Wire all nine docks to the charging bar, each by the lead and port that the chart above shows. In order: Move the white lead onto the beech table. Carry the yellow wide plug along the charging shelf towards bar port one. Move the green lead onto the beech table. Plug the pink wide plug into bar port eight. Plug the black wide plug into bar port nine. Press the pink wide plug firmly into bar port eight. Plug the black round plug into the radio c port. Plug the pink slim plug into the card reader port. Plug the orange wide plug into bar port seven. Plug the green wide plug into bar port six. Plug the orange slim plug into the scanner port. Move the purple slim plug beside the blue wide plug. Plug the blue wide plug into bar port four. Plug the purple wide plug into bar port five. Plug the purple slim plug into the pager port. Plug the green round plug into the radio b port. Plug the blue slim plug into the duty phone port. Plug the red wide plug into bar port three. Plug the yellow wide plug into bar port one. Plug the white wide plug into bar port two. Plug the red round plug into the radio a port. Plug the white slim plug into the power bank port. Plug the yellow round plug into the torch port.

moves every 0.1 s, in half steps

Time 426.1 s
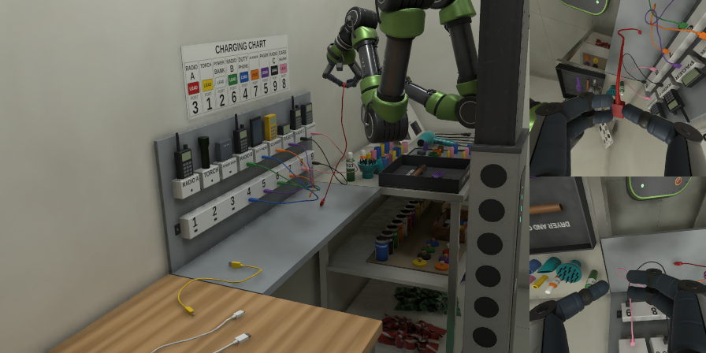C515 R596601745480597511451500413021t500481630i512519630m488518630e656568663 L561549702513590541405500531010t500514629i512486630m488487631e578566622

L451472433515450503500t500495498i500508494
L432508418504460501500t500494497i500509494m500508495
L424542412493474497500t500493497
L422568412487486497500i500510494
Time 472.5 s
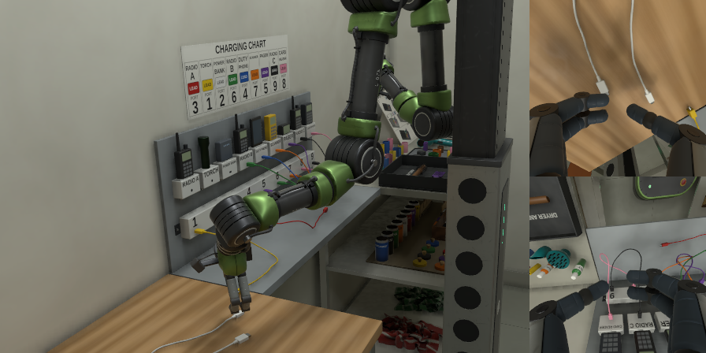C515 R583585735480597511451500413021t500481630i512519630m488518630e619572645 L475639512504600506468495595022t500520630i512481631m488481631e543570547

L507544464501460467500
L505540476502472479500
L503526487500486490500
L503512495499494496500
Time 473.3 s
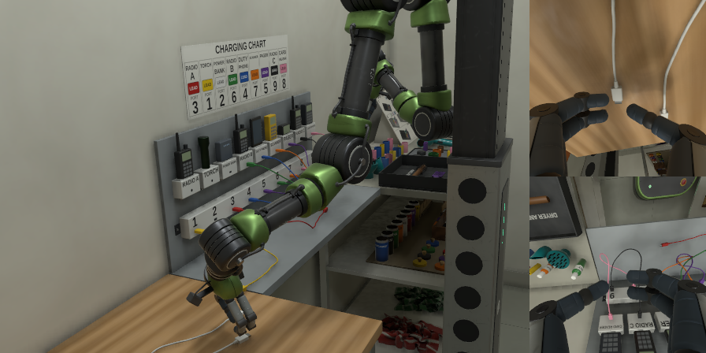C515 R583585735480597511451500413021t500481630i512519630m488518630e619572645 L476647507519598509450501586022t500520630i512481631m488481631e537568541

L504508499500498500500
L506518499500494500500
L507526496500492500500
L507528496500492500500
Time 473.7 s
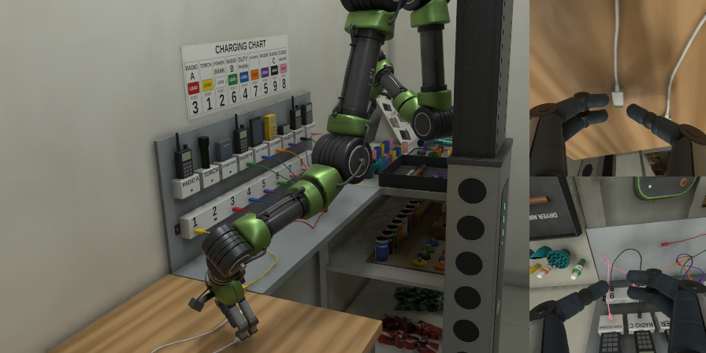C515 R583585735480597511451500413021t500481630i512519630m488518630e619572645 L477650507519598510447501585022t500520630i512481631m488481631e537568541

L506530499
L504532499
L504530499500498502500
L502524500
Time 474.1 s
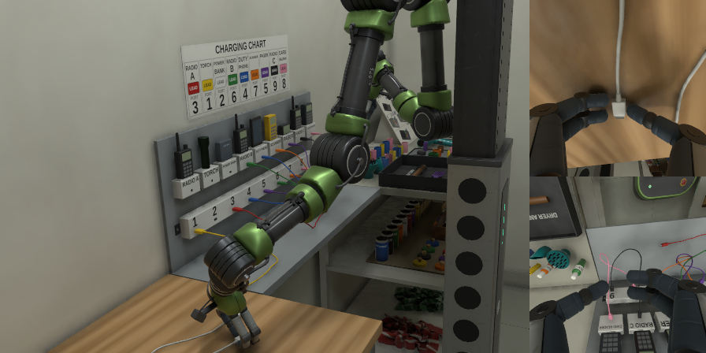C515 R583585735480597511451500413021t500481630i512519630m488518630e619572645 L477655507518598511445501584021t500519629i512482630m488481631e535567539

L502514500
hold
Lt500501501
Li500500502
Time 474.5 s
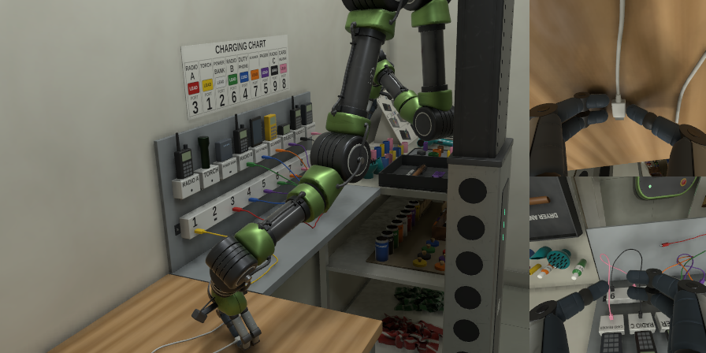C515 R584585735480597511451500413021t500481630i512519630m488518630e619572645 L477655507517598511445501584021t500519628i512481629m488481631e535567539

Lt500501502
Lt500498502i500503502m500504500
L502510500t500497501m500505500
L502508500t500496501i500504501m500505500
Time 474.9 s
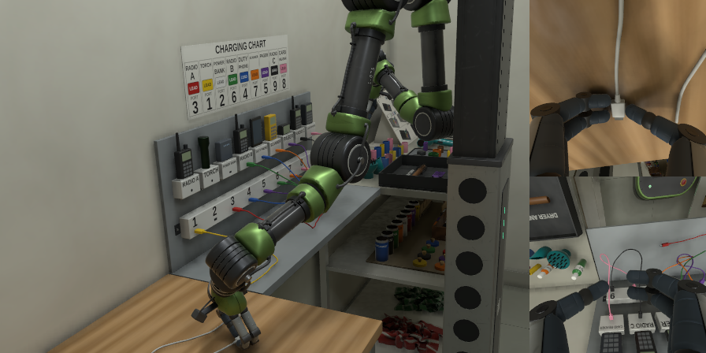C515 R584585735480597511451500413021t500481630i512519630m488518630e619572645 L477655507517598511445501584016t500517629i512484629m488484631e535567539

Lt500496501i500504501m500505500
Lt500501501i500499501m500505500
Lt500501501i500499501m500501500
Lt500497498i500502499m500502498
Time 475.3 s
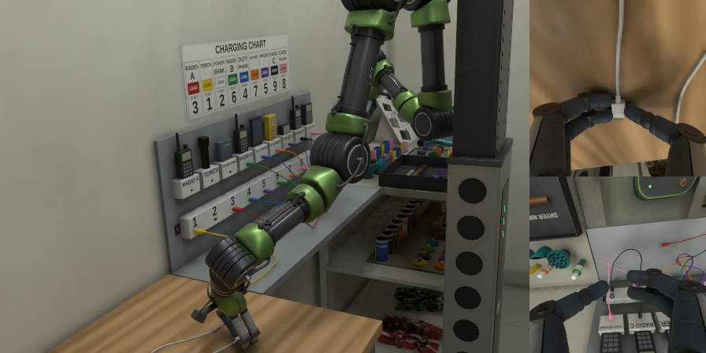C515 R583585735480597511451500413021t500481630i512519630m488518630e619572645 L477655507517598511445501584013t500516628i512485629m488487631e535567539

Lt500492496i500505498m500505496
Lt500489495i500507498m500507496
Lt500491495
hold
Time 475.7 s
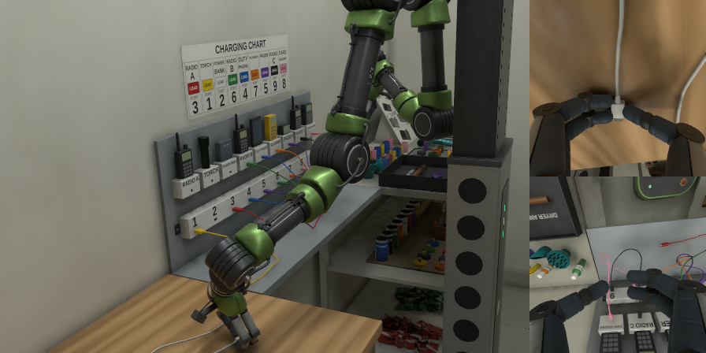C515 R583585735480597511451500413021t500481630i512519630m488518630e619572645 L477656507518598511445501583011t500515627i512485629m488487630e535567539

Lt500492496
L504504501
L502496500500502500500
L502482500500506500500
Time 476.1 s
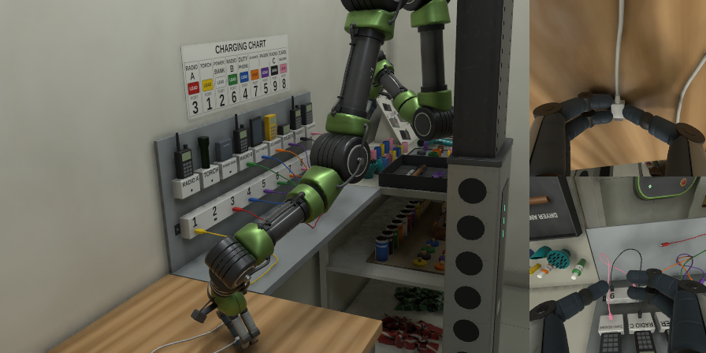C515 R583585735480597511451500413021t500481630i512519630m488518630e619572645 L477655507518598510445501584011t500514627i512485629m488487630e536567539

L500460500500512500500
L496436499502518500500t500494498
L489410498502530502500t500497500i500506497m500505497
L485390497498542502500t500496499m500506496
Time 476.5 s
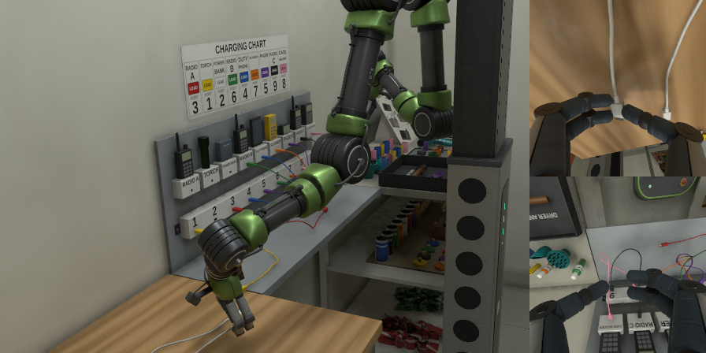C515 R583585735480597511451500413021t500481630i512519630m488518630e619572645 L476647506518598509454501589010t500513627i512485630m488487630e536568540

L476378495481546514500t500495498i500507496m500507496
L472374494461546527500t500494497i500508495
L472380496447552538500t500493497m500508496
L472388496439564541500i500509495
